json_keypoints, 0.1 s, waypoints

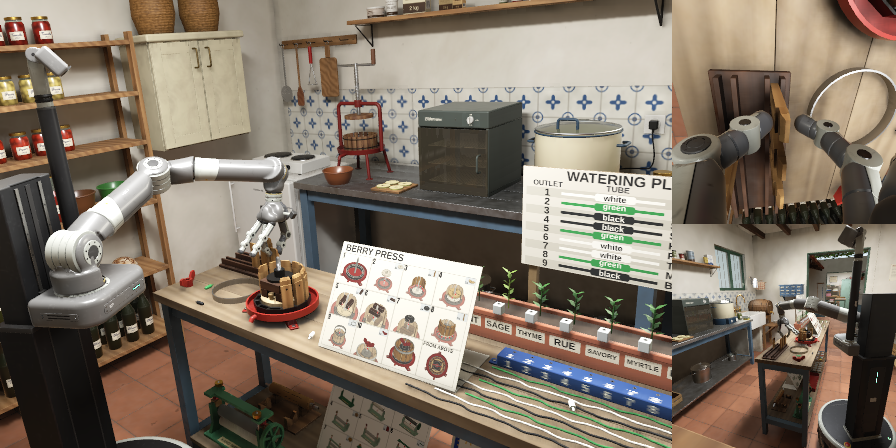R 449 516 122, -7 -12 -99, -46 -88 14, 22, tips 0 -24 176, 30 125 157, 0 21 178, -30 125 157. Base. Camera 1148 -1282 799, -24 92 -30, 97 23 -8
{"arm": {"points": [457.4, 531.1, 240.4, 458.9, 534.6, 118.7, 439.7, 498.0, 124.5], "thumb": [0.0, -23.9, 176.1], "index": [30.3, 124.5, 157.2], "middle": [0.0, 21.1, 178.4], "ring": [-30.3, 124.8, 156.7]}, "base": [0.0, 0.0, 0.000]}

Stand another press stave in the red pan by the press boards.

{"arm": {"points": [457.0, 530.9, 241.1, 458.4, 533.7, 119.5, 440.3, 499.1, 124.9], "thumb": [0.0, -21.4, 176.1], "index": [30.3, 123.9, 157.5], "middle": [0.0, 18.6, 178.4], "ring": [-30.3, 124.4, 156.7]}}
